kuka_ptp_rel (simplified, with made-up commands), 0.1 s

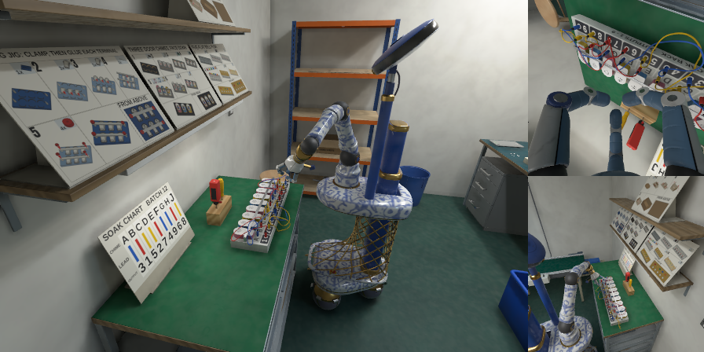R joints -56 24 13 89 -41 84 2, 378 335 237, 46 -41 -79, 31 91 -29, 20, tips 0 -18 133, 16 9 133, -16 9 133. Torso joints 475. Base. Camera 176 1577 837, 22 -87 -43, -97 -24 0

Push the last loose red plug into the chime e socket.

PTP_REL {A1 -0.23, A2 -0.68, A3 0.19, A4 -0.54, A5 0.26, A6 1.18, A7 -0.43}
GRIP(20.4)
